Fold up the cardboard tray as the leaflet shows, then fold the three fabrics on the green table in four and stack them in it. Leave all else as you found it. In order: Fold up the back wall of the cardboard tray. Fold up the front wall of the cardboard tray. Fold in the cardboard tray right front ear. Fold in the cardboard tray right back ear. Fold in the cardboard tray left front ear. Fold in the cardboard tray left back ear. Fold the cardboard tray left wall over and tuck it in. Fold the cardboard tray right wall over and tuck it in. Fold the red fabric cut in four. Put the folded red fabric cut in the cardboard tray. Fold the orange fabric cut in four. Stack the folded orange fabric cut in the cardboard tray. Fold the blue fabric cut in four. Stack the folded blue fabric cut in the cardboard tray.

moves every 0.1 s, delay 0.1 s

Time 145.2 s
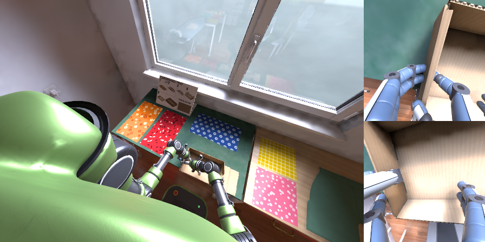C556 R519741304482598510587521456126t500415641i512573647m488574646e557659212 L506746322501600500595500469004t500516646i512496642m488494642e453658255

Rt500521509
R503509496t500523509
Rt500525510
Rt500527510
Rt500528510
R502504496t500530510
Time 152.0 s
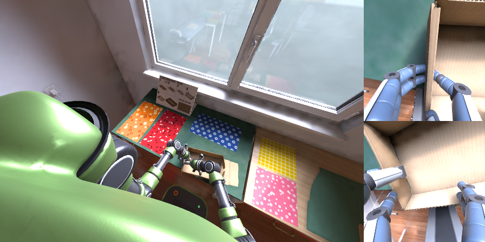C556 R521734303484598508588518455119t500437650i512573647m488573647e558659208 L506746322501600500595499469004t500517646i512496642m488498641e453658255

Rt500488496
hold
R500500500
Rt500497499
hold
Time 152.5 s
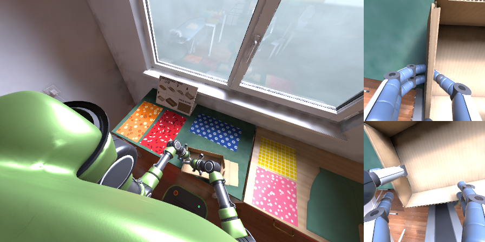C556 R521733303485599508588517455126t500425646i512573647m488573647e558659208 L506746322501600500595499469004t500517646i512496642m488498641e453658255

hold
R500500500
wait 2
R500500500t500502498i500495500m500496500
Rt500509502i500482505m500482505
Rt500530507i500477506m500477506
Rt500533506i500477504m500477504
Rt500533503i500477502m500477502
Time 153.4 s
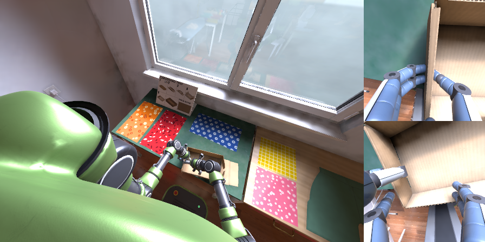C556 R521733303485599508588517455099t500441650i512557651m488557651e558659208 L506746322501600500595499469004t500517646i512496642m488498641e453658255

Rt500533499i500477501m500477501
Rt500532495i500477499m500477499
Rt500531492i500478497m500478497
Rt500527490i500478496m500478496
Rt500519490i500479494m500479494
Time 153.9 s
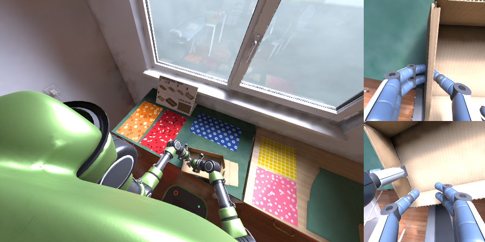C556 R521733303485599508588517455017t500490646i512523651m488524651e558659208 L506746322501600500595499469004t500517646i512496642m488498641e453658255

Ri500479493m500479493
Rt500505496i500484493m500484493
Ri500488493m500488493
Rm500490493
R496497501502498503500i500490493m500490493 L500502499498500501500
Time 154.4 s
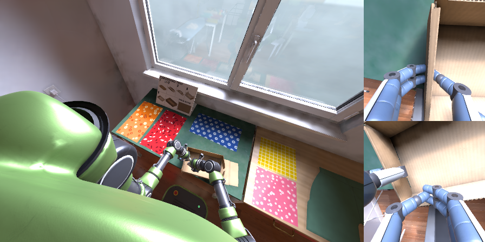C556 R521733303485598508588517455000t500502639i512505644m488505644e558659208 L506746322501600500595499469004t500517646i512496642m488498641e453658255

R489492504505495507500i500490493m500490493 L500502499494500502500
R482488506508493511500i500490493m500490493 L500503500491500503500
R479485508510492514500i500490493m500490493 L500503500489500504500
R478487508510492514500i500490493m500489493 L500503500488500504500
R479491507510492513500i500489492m500489492 L500502499488500504500
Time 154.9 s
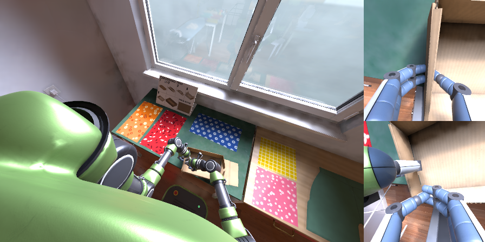C556 R513728306468593517587536467000t500502639i512504643m488504643e557659209 L506746322497599487595499469004t500517646i512496641m488497641e456659261

R479495506509493511500 L500502499490500503500
R479496505509493510500
R480498505508494509500i500489492m500489492 L499502498497500502500
R482501504507495507500
R486503502505496505500
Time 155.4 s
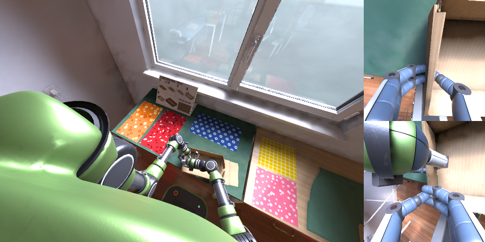C556 R505727308455586523584549479000t500502638i512504642m488504642e557659211 L506746322495598480595498469004t500518646i512496641m488498641e458659265

Ri500488492m500488492
R496500500
hold
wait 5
R499500498
hold
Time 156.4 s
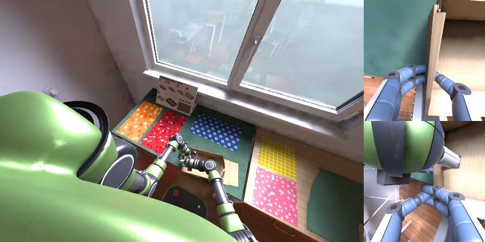C556 R503728309453585524584552482000t500502638i512504642m488504642e557659212 L506746322495598480595499469004t500518646i512496641m488498641e458659265

hold
R500499499
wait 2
R499509499
R497518500
R497520500
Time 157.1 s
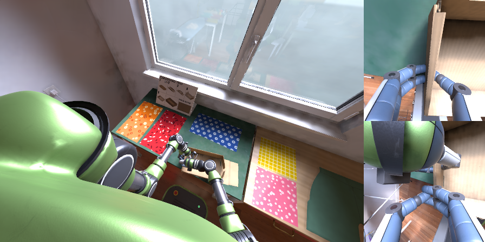C556 R502729308453585524584552482000t500502638i512504642m488504642e557659213 L506746322495598480595499469004t500518646i512496641m488498641e458659266

R498515500
R499510499
R499508499
R499509499m500489492
R498510499m500488491
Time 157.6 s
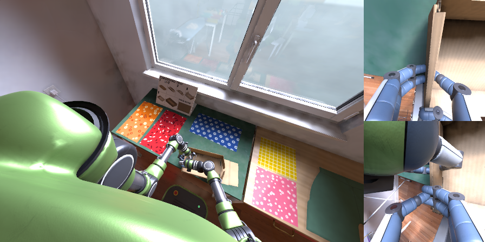C556 R502734309453585524584552482000t500502638i512504642m488502640e556659216 L506746322495598481595499469004t500517646i512496641m488497641e458659266

R498512499m500483488
R498513499i500489492m500484488
Rm500484488
Rm500485487
Rm500485487
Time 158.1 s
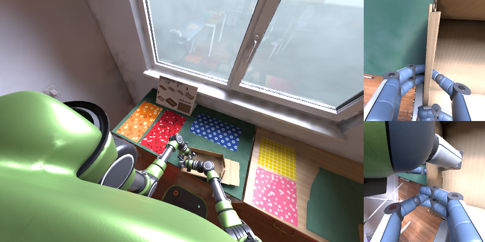C556 R502736309453585524584552482000t500501638i512499638m488496636e556659217 L505746322495598481595499469004t500517646i512495641m488496641e458659266

Rm500485487
Rm500485487
hold
R498510498
R499511498m500485487
R499513498
R500514498m500485487
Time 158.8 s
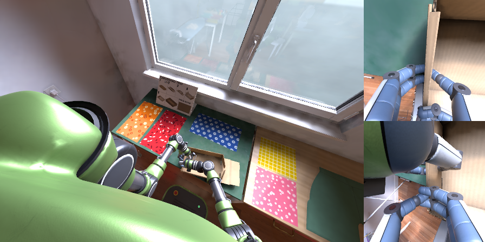C556 R502736310453585524584552483000t500500638i512498637m488495635e556659217 L505746322495598481595499469004t500517646i512495641m488496642e458659266

R500515498
R500516498m500485487
R500517498t500507499
R500518498t500513498
R500518498t500511501m500485487
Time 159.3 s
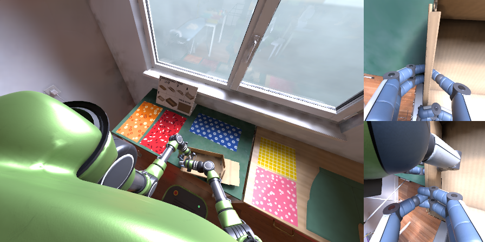C556 R502736310452584525583552483000t500500638i512497637m488493634e556659218 L505746323495598481595499469004t500517646i512495641m488496642e458659267

Ri500493495m500490492
R500519498t500510501i500489492m500495496
Rt500511500i500491494m500496497
Rt500512499i500492495m500497497
Rt500514497
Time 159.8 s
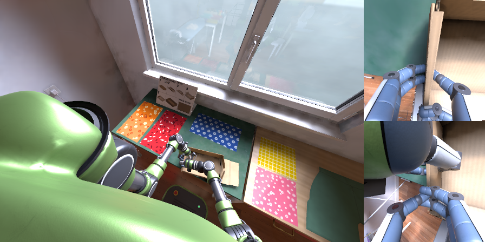C556 R502736310452584525583552483000t500504640i512501639m488497636e556659218 L506746323495598481595499469004t500517646i512496641m488497641e458659267

R500520498t500514494i500491494
R501510497t500514493
R502499497
R504488497m500494496
R508480496
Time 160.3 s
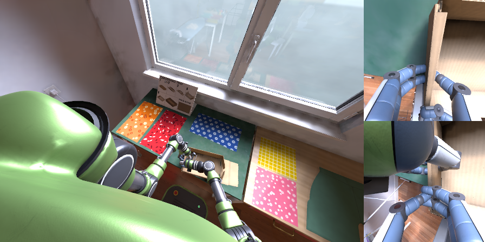C556 R503733308453585524584551482000t500507640i512503640m488500638e557659215 L506746321495598480595499469004t500518646i512496641m488498641e458659265

R516478496500499500500
R523482496501498500500
R528487497
R531490498501498499500
R538494499502497499500
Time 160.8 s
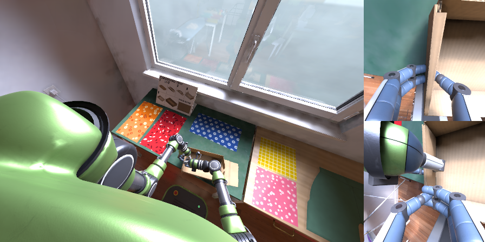C556 R512727308453585524584552484000t500508640i512504640m488500638e557659211 L506746322495598480595499469004t500518646i512496641m488498641e458659266

R545497501502496498500
R551499502502495498500
R553500503502495497500
R554500503502495497500
R555501503502495497500
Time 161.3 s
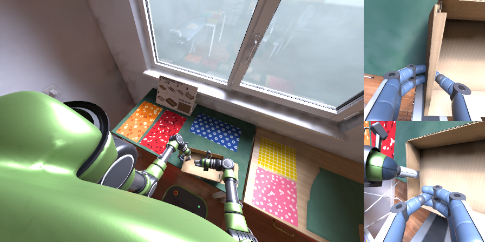C556 R534726309453585524586550492000t500508640i512504640m488500638e556659214 L506746321495598480595499469004t500518646i512496641m488498641e458659265

R555501502501495497500
R555500503502495497500
R554500503501495497500
R554500503502495497500
R554500503502495497500
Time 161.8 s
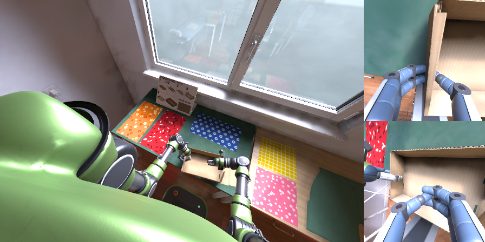C556 R555726310454586523588547499000t500508640i512504640m488500638e560658224 L505746321495598480595499469004t500518646i512496641m488498641e458659265

R553500502502496497500
R547502502501496498500
R540505501501497498500
R535506500501497498500
R531507499501497498500
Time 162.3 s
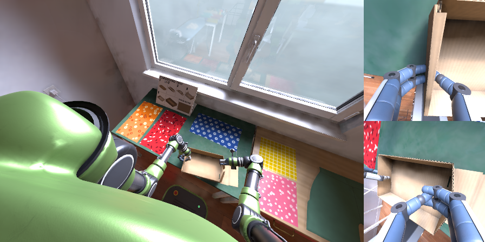C556 R576728311455586523589545505000t500508640i512504640m488500638e568656233 L505746321495598480595499469004t500518646i512496641m488498641e457659265

R522504499
hold
hold
hold
hold
R501509499
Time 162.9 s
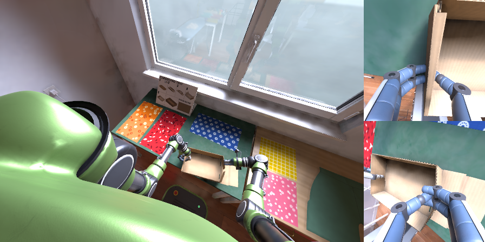C556 R580729310456587523589544507000t500508640i512504640m488500638e572655236 L505746321495598480595499469004t500518646i512496641m488498641e457659265

R503516499
R503518499
R502513498
R500508497
R500506497
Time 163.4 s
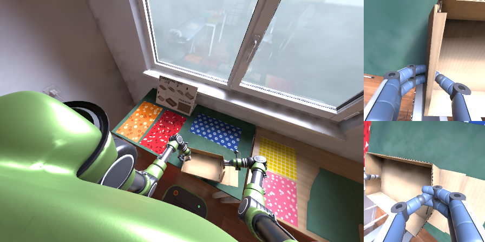C556 R581734310455587523589544507000t500508640i512504640m488500638e574654238 L505746321495598480595499469004t500518646i512496641m488498641e457659265

R499506496
R499506497
R499507497
R499507497
R499506498
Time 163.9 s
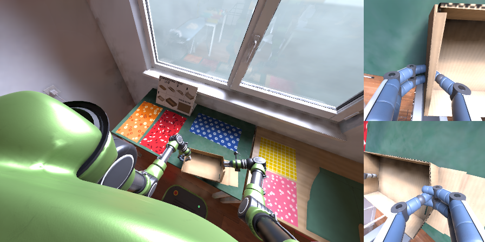C556 R581737309456587523589544507000t500508640i512504640m488500638e575654239 L505746321495598480595499469004t500518646i512496641m488498641e458659265

hold
hold
R499503499
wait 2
R499489498
R498478496499501501500
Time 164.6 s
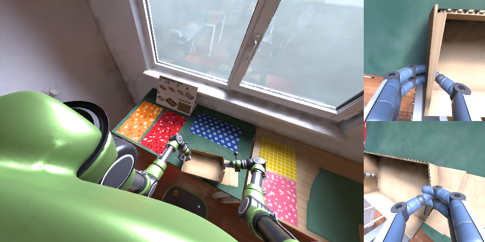C556 R581736309456587523590544507000t500508640i512504640m488501638e574654238 L505746321495598480595499469004t500518646i512496641m488498641e457659265

R496477491497506502500
R495484485494511503500
R494493480492515504500
R494496479492517505500
R495497479492518505500
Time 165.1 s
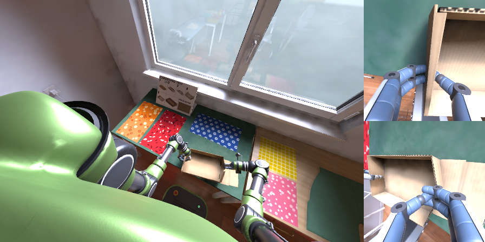C556 R579731303456587522588547490000t500508640i512504640m488501638e567657229 L505746321495598480595499469004t500518646i512496641m488498641e457659265

R495498479491518505500
R494498479491518505500
R494499479491517505500
R494505482493514504500
R496512486495511502500
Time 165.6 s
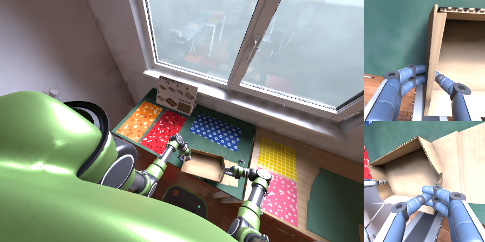C556 R577730295455586523578550463000t500508640i512504640m488501638e559659219 L505746321495598480595499469004t500518646i512496641m488498641e457659265

R497514492497506501500
R499512497
R500508500
R501506502
R501506501
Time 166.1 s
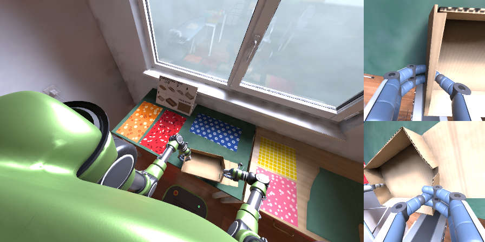C556 R577735293455587523575550457000t500508640i512504640m488501638e559659219 L505746321495598480595499469004t500518646i512496641m488498641e457659265

R501506502
R500507501
R500507501
hold
hold
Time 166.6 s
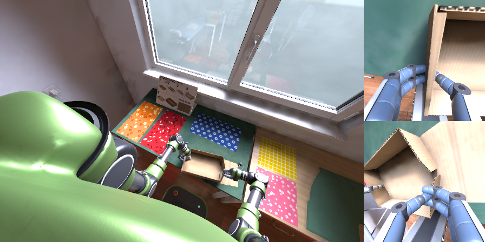C556 R578737294456587523576550457000t500508640i512504640m488501638e561659220 L505746321495598480595499469004t500518646i512496641m488498641e458659265

hold
L500503499
R498502499 L500505499
L499506499
L499508499
L499509499
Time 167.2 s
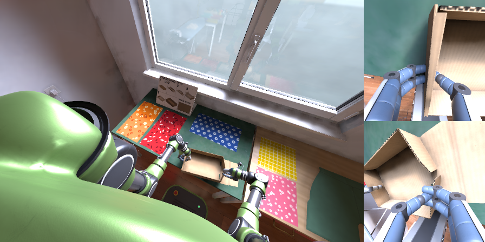C556 R578737295456587523576550457000t500508640i512504640m488501638e561659221 L506746322495598480595498469004t500518646i512496641m488498640e458659266

L499510499
L499510499
hold
hold
hold
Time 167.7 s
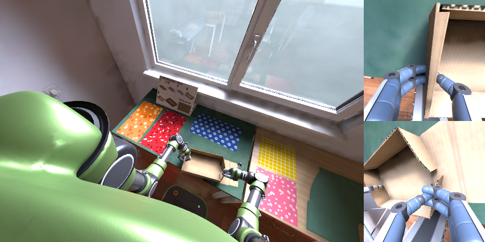C556 R578738295456587523576550457000t500508640i512504640m488500638e561659221 L506747322496598480595498469004t500518646i512497640m488499639e458659267

Rt500495502i500497502m500500504
Rt500484504
Rt500485503i500496501
Rt500484503
Rt500482504
Rt500480504i500501500
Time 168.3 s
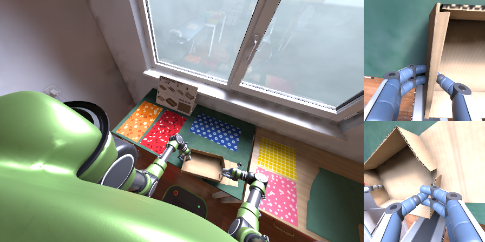C556 R577738295456587523575550457000t500497641i512499641m488495639e561659221 L506747322496598480595498469004t500518646i512497640m488499639e458659267

Rt500479505
Rt500478505
Rt500477505
Rt500479504
Rt500491501m500505502
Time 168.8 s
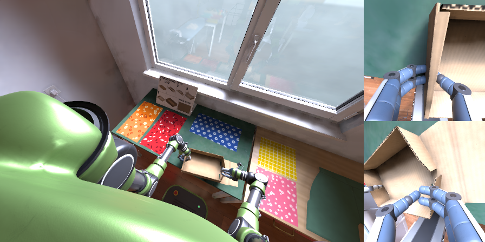C556 R577738295456587523575550457009t500473645i512500641m488498641e561659221 L506747322496598480595498469004t500518646i512497640m488499639e458659267

Rm500507502
Rm500509503
Rm500511504
Rm500511505
R499493501m500511505
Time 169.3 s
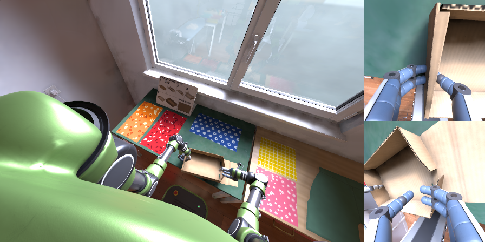C556 R577737295456587523575550457014t500470646i512500641m488501641e561659221 L506747322496598480595498469004t500518646i512497640m488499639e458659267

R498478501m500510506
R491470502501499500500m500507504
R482473503502497500500m500496499
R472482503502495499500m500492496
R468488504503494499500m500492496
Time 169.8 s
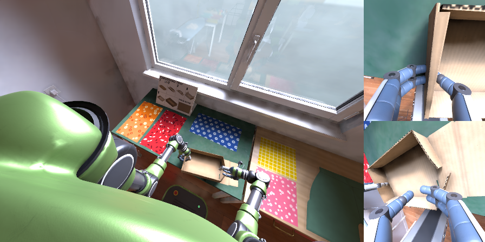C556 R574729295456587523576550459018t500470646i512500642m488508646e556659216 L506747322495598480595498469004t500518646i512497640m488499639e458659267

R463492506503494499500m500494497
R457496508503495499500
R451499509503495499500
R448500509503495500500
R447500510503496500500
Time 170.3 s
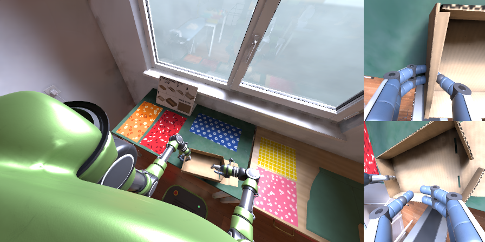C556 R557727298456587522581549467014t500470646i512500642m488501642e553659210 L506747322495598480595498469004t500518646i512497640m488499639e458659267

R446500510503496500500
R446501510503496500500
R446501510503496500500
R446501510503496500500
R446501510503496500500
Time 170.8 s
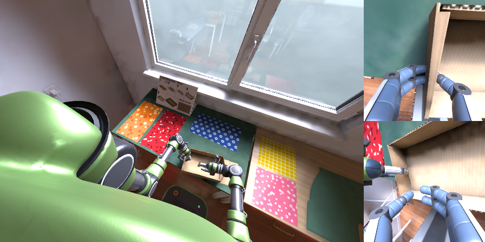C556 R534727302455587523583549474014t500470646i512500642m488501642e554658206 L506747322495598480595498469004t500518646i512497640m488499639e458659267

R446500510503496500500
R447500511503496500500
R451502510502496500500
R459505509
R466509508501499501500
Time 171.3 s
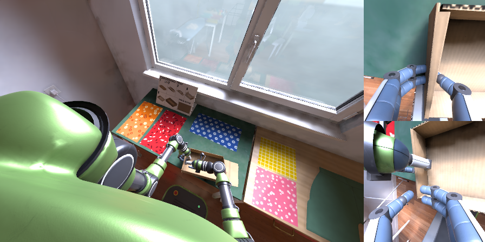C556 R512727306455586523585549481014t500470646i512500642m488501642e557659210 L506747322496598480595498469004t500518646i512497640m488499639e458659267

R470510509
R476509507
hold
R494502502
hold
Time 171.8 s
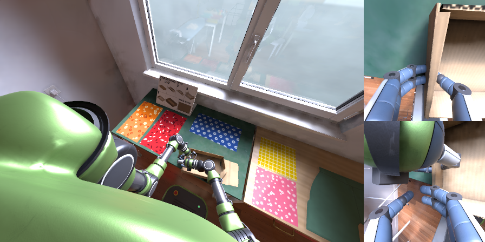C556 R502730309454586523585550482014t500470646i512500642m488501642e557659214 L506747322496598480595498469004t500518646i512497640m488499639e458659267

R500500500
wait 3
R501500501
hold
hold
R502506501
R504512502
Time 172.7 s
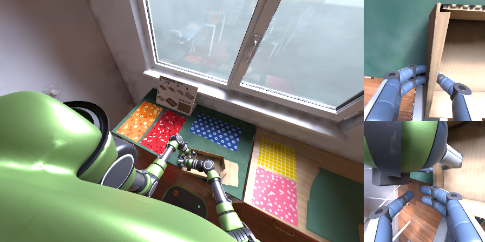C556 R502730309454586523585550482014t500470646i512500642m488501642e557659215 L506747322496598480595498469004t500518646i512497640m488499639e458659267

R504514502
R503512501
R501509500
R501508500
R501509500m500502501
